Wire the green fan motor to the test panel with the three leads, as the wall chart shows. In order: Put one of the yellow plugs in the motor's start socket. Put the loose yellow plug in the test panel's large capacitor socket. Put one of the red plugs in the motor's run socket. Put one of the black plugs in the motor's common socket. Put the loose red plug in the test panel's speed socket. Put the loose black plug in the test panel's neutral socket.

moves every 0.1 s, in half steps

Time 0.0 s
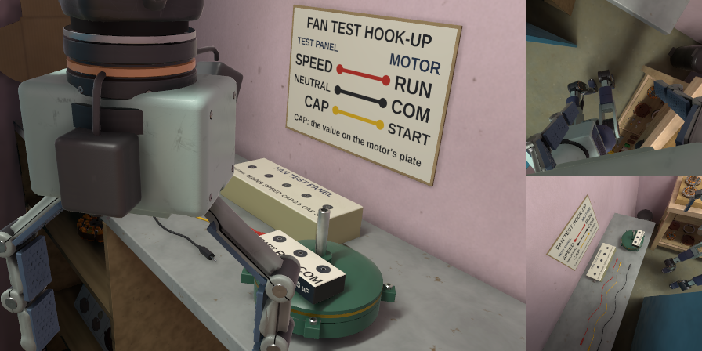C522 R486557318500600500598500481138e418454274

hold
B504499500
B514497500
B527495500
B540492499
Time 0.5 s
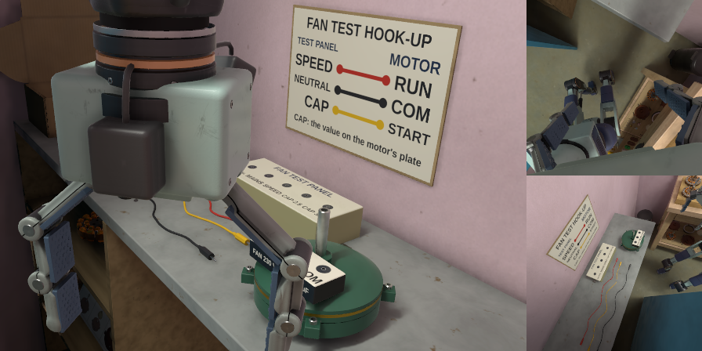C522 R489556325500600500598500481138e420454279

B550490499
B558489499
B560489499
B562488499
B558489499
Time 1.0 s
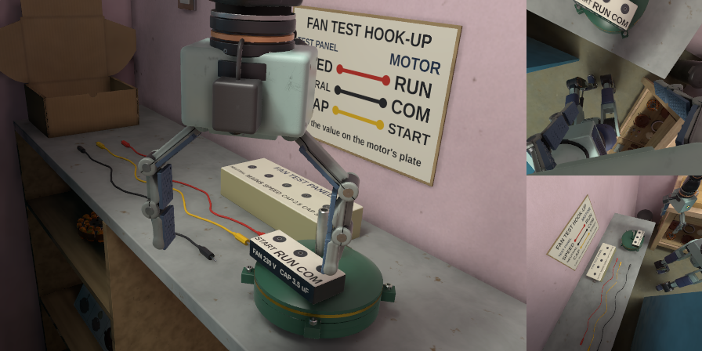C522 R502557355500600500598500480138e432454308

B550490499
B541492500
B529494500
B517497500
hold
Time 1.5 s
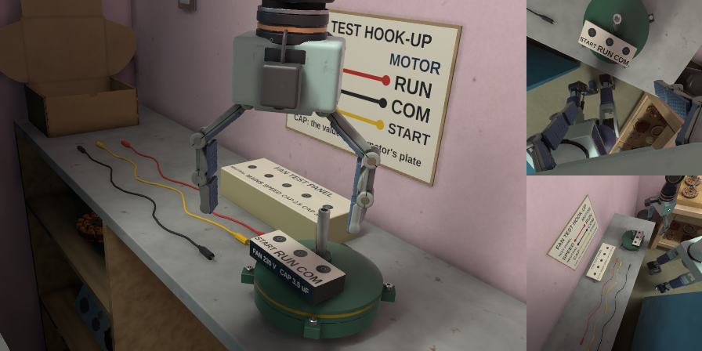C522 R509557370500600499598500480138e440454327

hold
hold
hold
hold
hold
R500504500
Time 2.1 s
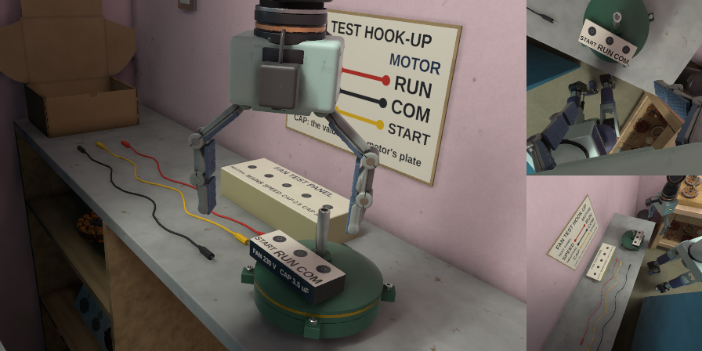C522 R509557370500600500598500480138e440454326

R500514500e500514500
R500530500e500532500
R500542500e500542500
R500552500e502542502
R500552500e502542502
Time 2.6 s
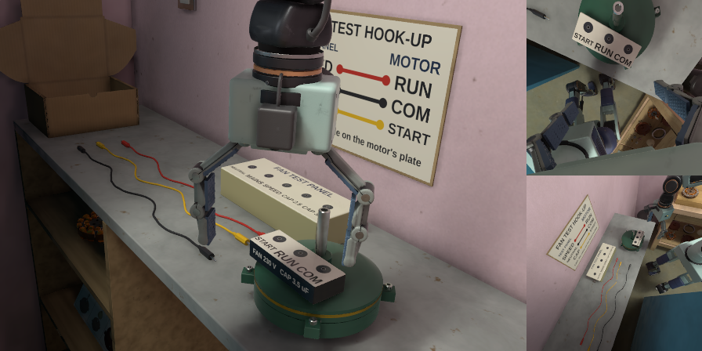C522 R508567370500600500598500480138e440462327

R500544500e502542500
R500540500e500542500
R500538500e498542500
R500538500e498542500
R500530500e495542497
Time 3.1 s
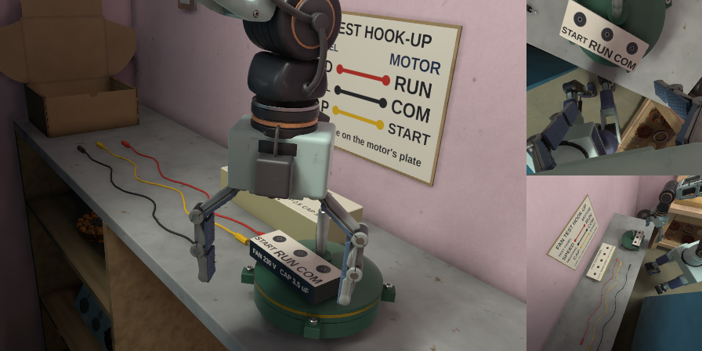C522 R508578370500600500598500480138e440473327

R500516502e495528497
hold
hold
hold
R500502498
hold
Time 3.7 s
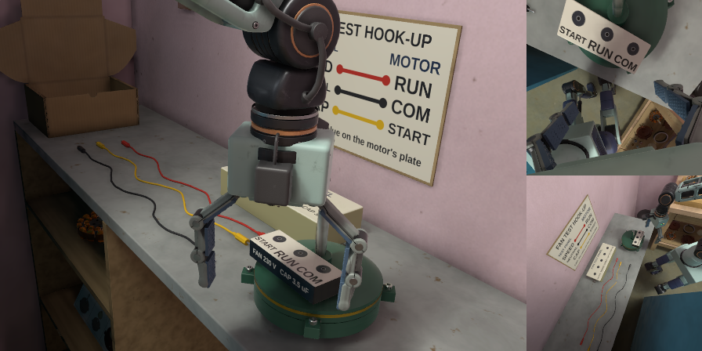C522 R509579370500600500598500480138e440476326

hold
R500500500
Re506500491
hold
Re508500488
hold
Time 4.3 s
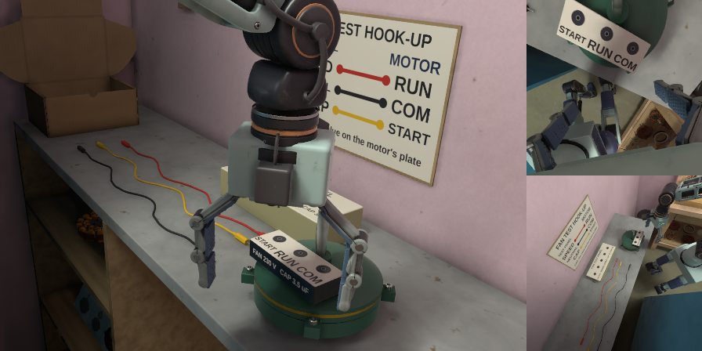C522 R509579370500600500598500480138e441476324

Re506500491
hold
Re508500490
hold
Re508502488
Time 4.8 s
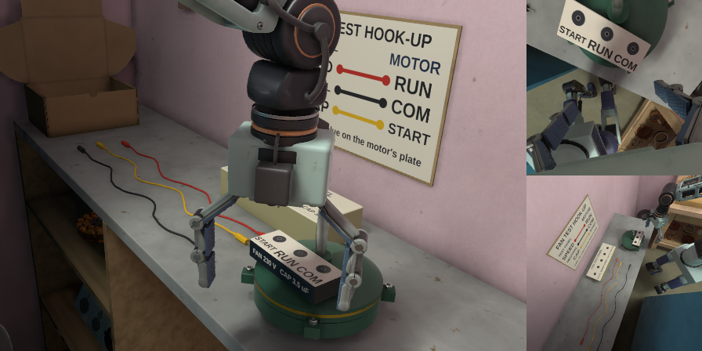C522 R509579370500600500598500480138e442476322

hold
R498496500500500500460e509502484
R484474503494494499460e506502468
R465450509487486496460e500504461
R455438521481480496460e498502480
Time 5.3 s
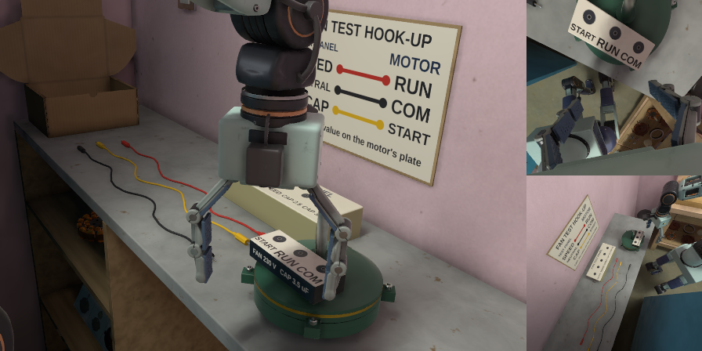C522 R506575370501600497599499483124e444477315

R452438536478476494460
R456454554477476496460
R462468567477476496460
R469484580477476496469
R475498589478476494500
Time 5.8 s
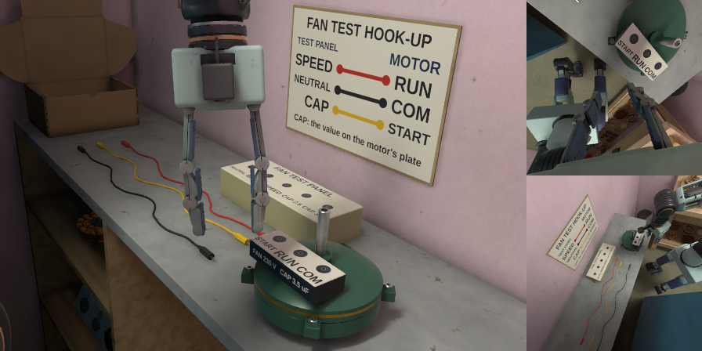C522 R494562385510597476599492508045e445477327

R482510593478476494500
R486518594481478496500
R490524594483478495500
R493528587483480495500
R495532589483480495500
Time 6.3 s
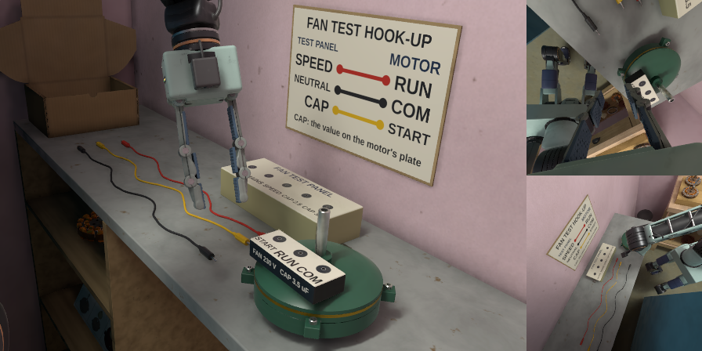C522 R490567410521590462595491530044e444482358

R498538594483480495500
R499540590483478495500
R499542588483478495500e486568603
R501544586480476494500
R501542579480476494500
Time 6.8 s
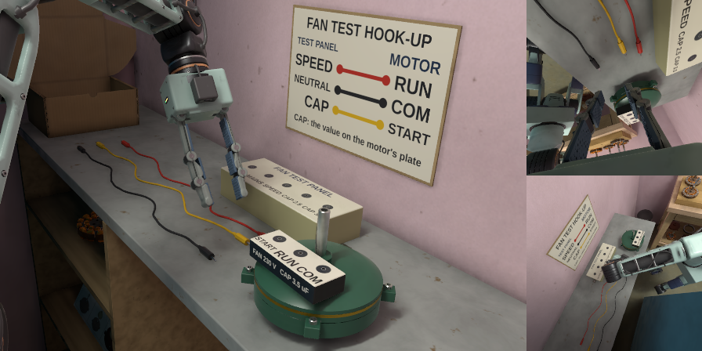C522 R489577434533581451587494549044e441500387

R501542569480476494500
R501538559481476496500
R500530543485480495500
R501520524491488496500
R502508510496494499500
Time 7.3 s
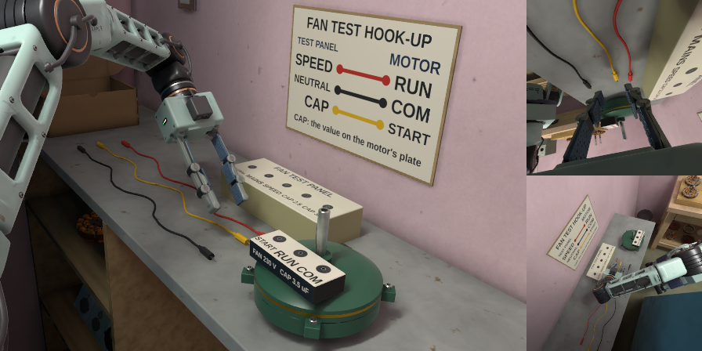C522 R489587448546571446576500565044e440517402

hold
hold
hold
hold
hold
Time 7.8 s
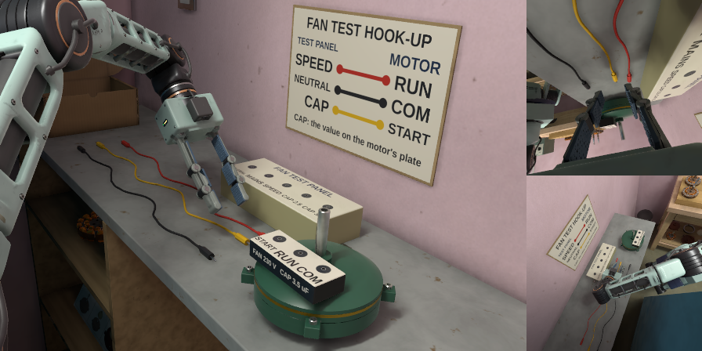C522 R490587448546571446576500565044e440518402

R509516494500500500486
R520534486
R523542483
R520540486500502500500
R512534489
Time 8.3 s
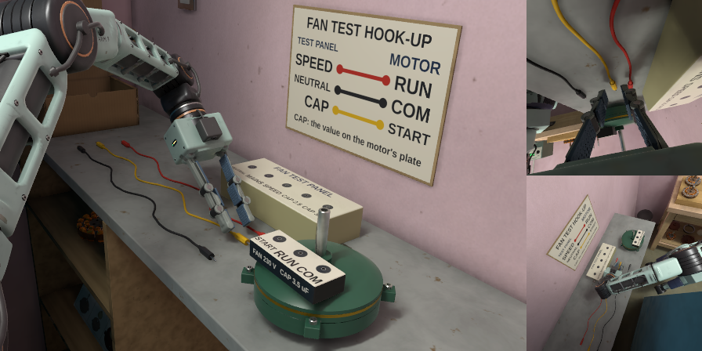C522 R494596445546570446576501565030e441518402

R509530492
R504518497
R500510500
R500506500
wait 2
R500504500500500500490
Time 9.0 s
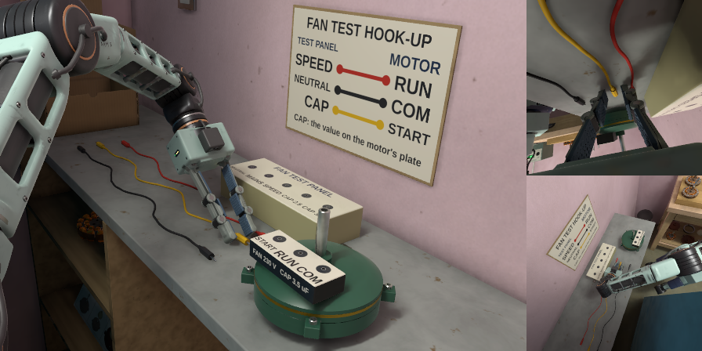C522 R495599444546570446576500565030e442519403

R500504500500500500490
R500504500500500500490
R500504500502500500475
hold
hold
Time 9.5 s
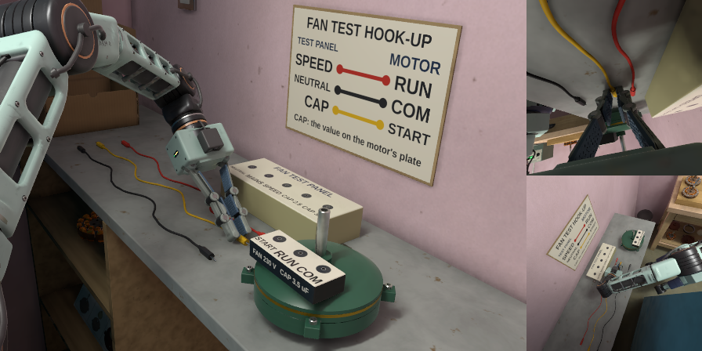C522 R495599444546571446576500565011e442519403

hold
hold
R502492502
R502472500504502499500
R503454495510508498500
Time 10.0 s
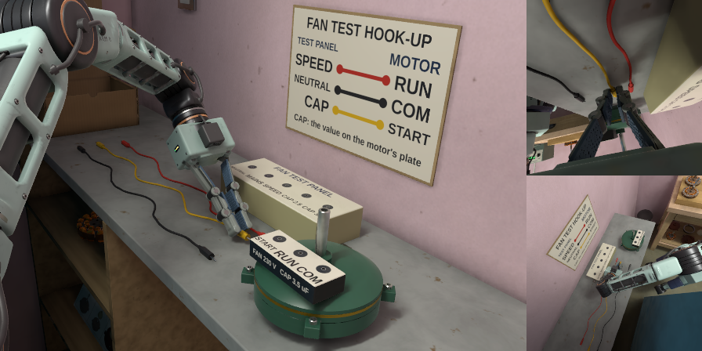C522 R495595444545572447577498564011e442517402

R502448489518516497500
R506450487523520493500
R505452483525522493500
R507456482525522493500
R507460482523522493500
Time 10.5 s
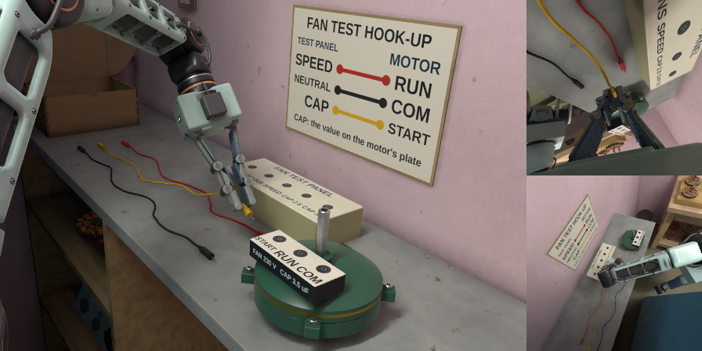C522 R496584440541579455586483548011e442505392

R506462480523522493500
R508462478525522493500
R507462474527524493500
R507464474527524493500
R507466474527522493500
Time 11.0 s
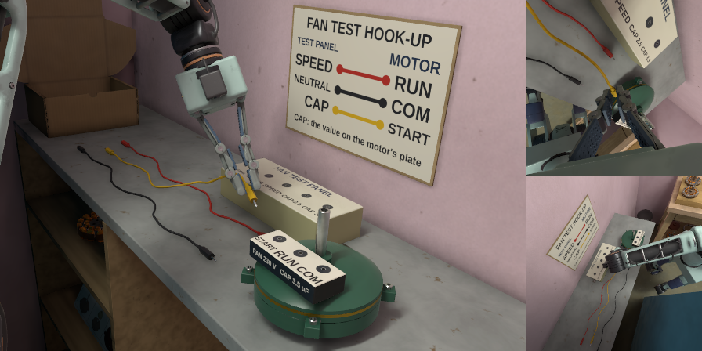C522 R499573434538587468592467520011e441493378

R509470472525522493500
R508470470525524493500
R508472470525524493500
R508474470527524493500
R508476470527522493500
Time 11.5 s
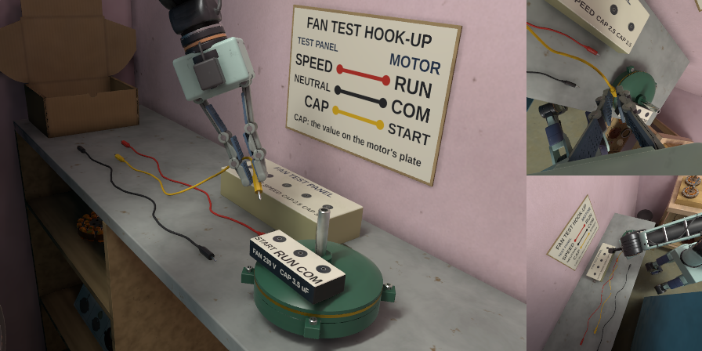C522 R501565426538591482591460490011e441484361

R508478470525522491500
R509482472523522493500
R509484474523522493500
R508486470525522493500
R508486468527522493500
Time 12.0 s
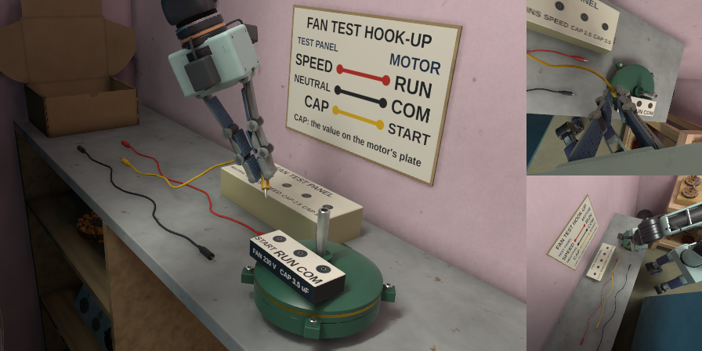C522 R503561418542591495583459463011e442478343

R508488470527522493500
R508492470525524493500
R507494472525524493500
R505496475527524491500
R505498473527524493500
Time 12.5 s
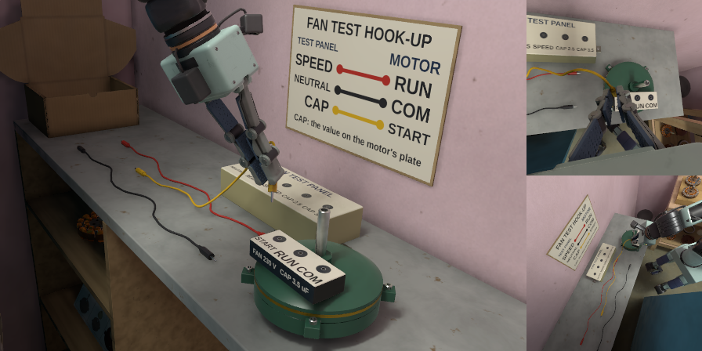C522 R505559411548587507571466439011e445477325

R505500475525522493500
R506502476525522493500
R506506478525522493500e509506451
R504508479525522493500
R505510483525522493500
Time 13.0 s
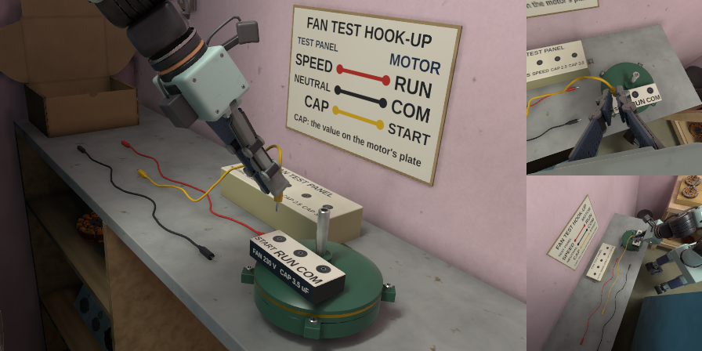C522 R506560404557580518553481417011e447478311

R503512483525524493500
R503516485525524493500
R503520485525522493500
R502520487521518494500
R500516492515512495500
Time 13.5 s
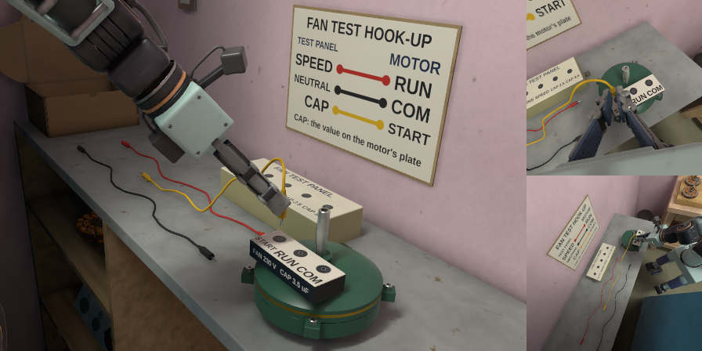C522 R507564400566572523535497406011e445479306

R501510496510508498500
R500504498
hold
R500500500
hold
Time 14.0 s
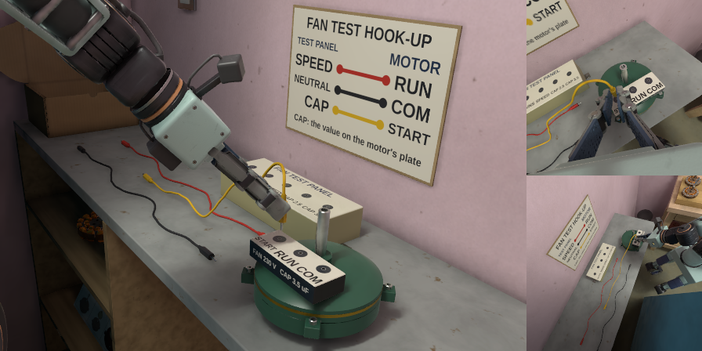C522 R507565400566571523533500406011e445479306

R500504502
R498510502
R498514502
R500514502
R500512502
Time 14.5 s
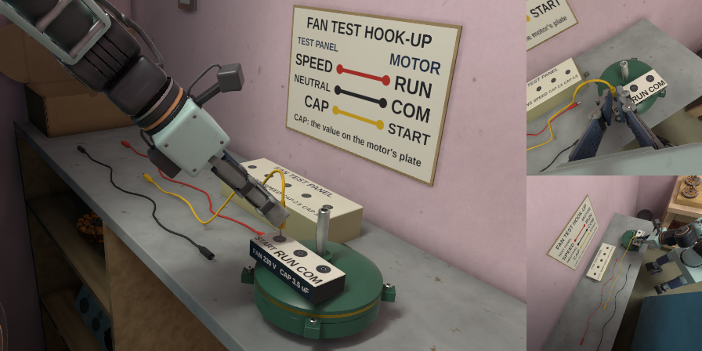C522 R507568401566571523533500406011e444478308

R500510500
R500508498
R500512498
hold
hold
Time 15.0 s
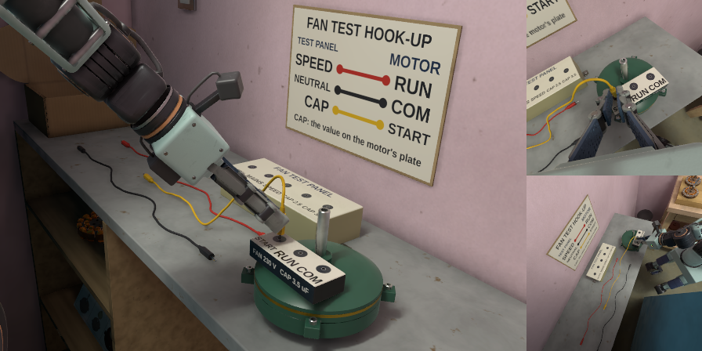C522 R507570400567571523533500406011e444478309

R500502500500500500500
hold
hold
R500508500498500502500
R500516500496500503500
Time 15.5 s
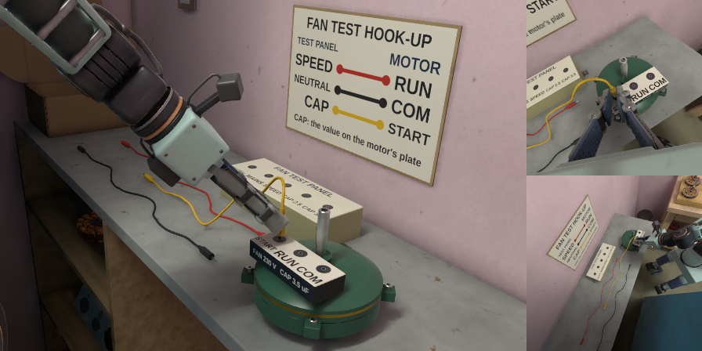C522 R507571400567571523533500406011e444478310

R500518500
R500518498496500503500
R500520498
R500518500
R500518498499500504500
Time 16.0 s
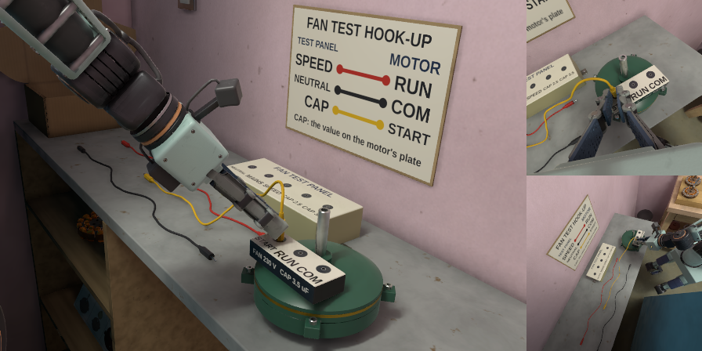C522 R507572400567571522533499406011e444478312

R500520498497500507500
hold
hold
R500514500498500502500
R502510502500500502500
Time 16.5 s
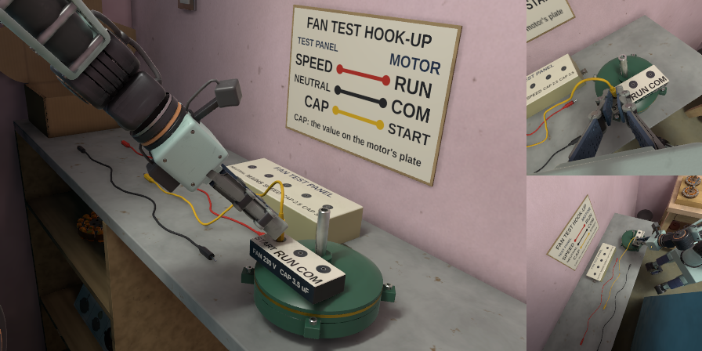C522 R507572400567571522533499406011e444478311

R502506502502500502500
R502502502
R503500504
R503498504
hold
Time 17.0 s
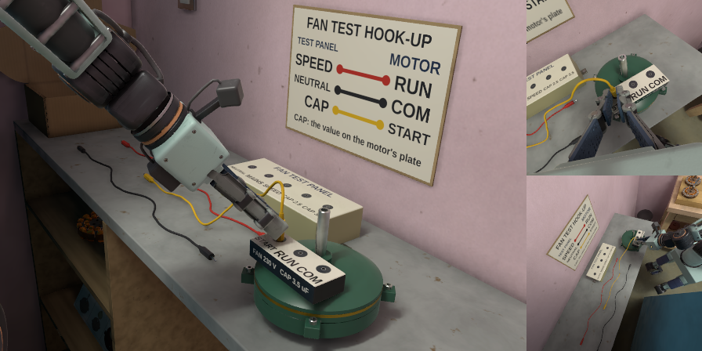C522 R507572400566572522533499405011e444478311

hold
R502498502502500498512
hold
hold
hold
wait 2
